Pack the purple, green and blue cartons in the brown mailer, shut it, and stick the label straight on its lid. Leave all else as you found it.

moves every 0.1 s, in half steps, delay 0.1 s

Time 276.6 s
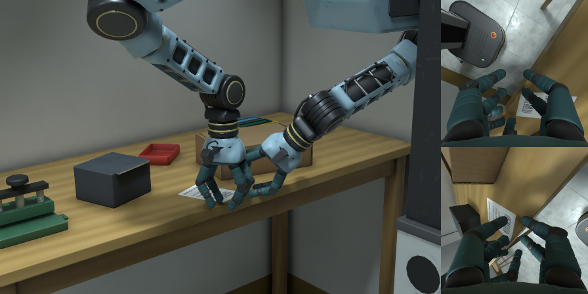C516 R512609560435572522569569477020t519482631i519518631m481518631r481482631e611539581 L499612544501600498408502540027t519522631i519479631m481479631r481521631e461511498

L514494515r500492497
hold
hold
hold
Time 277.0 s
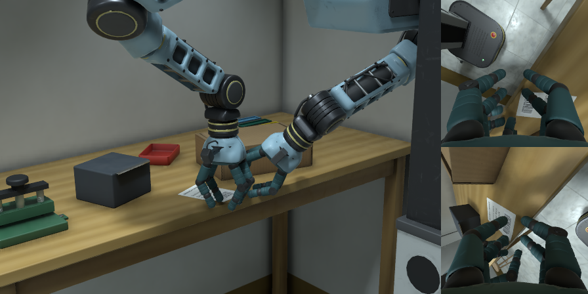C516 R512609560435572522569569477020t519482631i519518631m481518631r481482631e611539581 L499611544501600498408502540027t519522631i519479631m481479631r481521631e461511498

hold
Lr500492498
hold
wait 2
L512494513
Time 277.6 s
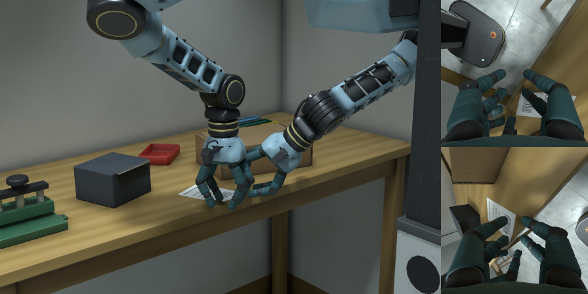C516 R512609560435572522569569477020t519482631i519518631m481518631r481482631e611539581 L499611544501600498408502540027t519522631i519479631m481479631r481521631e461511498

hold
L511494512
hold
L510496510r500493499
